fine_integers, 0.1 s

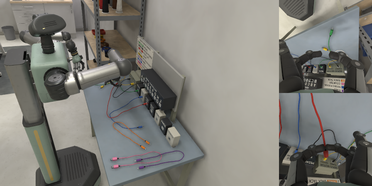R 471 121 154, 8 18 -98, -60 79 10, 0, tips 0 -10 128, 23 78 145, 0 7 130, -23 78 145. L 270 444 149, 28 -27 -92, 52 85 -9, 16, tips 0 18 129, 23 -101 131, 0 -16 130, -23 -103 129. Base. Camera 99 -1102 1020, 36 73 -59, 92 -39 8
47081,12102,15423,-9452,28465,2194,0,0,-1027,12800,2303,7826,14485,0,705,12991,-2303,7811,14487,26972,44401,14936,7362,26813,-2660,1588,0,1758,12884,2303,-10094,13072,0,-1600,13038,-2303,-10266,12891,0,0,0

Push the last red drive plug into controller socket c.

49733,9573,16936,-7320,29109,1910,19,0,134,12046,2303,7835,14477,0,-1310,11532,-2303,7820,14479,26973,44386,14932,7361,26806,-2639,1572,0,1748,12888,2303,-10320,12851,0,-1677,13006,-2303,-10353,12882,17,3,1
